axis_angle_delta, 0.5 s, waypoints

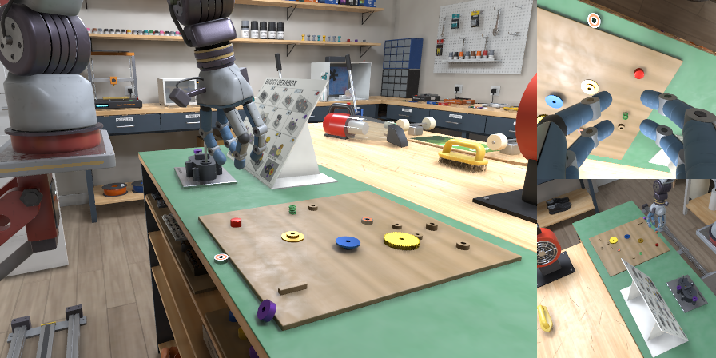R 506 -279 150, 23 8 -97, -35 94 -1, 30, tips 18 -23 147, 18 23 147, -18 23 147, -18 -23 147. Base. Camera 287 -894 289, 40 88 -27, 91 -41 0

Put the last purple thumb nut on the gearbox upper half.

position: -5.0 -15.9 -0.5; rotation: 0.05 -0.81 -0.59 36.3; thumb: 0.0 0.0 0.0; index: 0.0 0.0 0.0; middle: 0.0 0.0 0.0; ring: 0.0 0.0 0.0
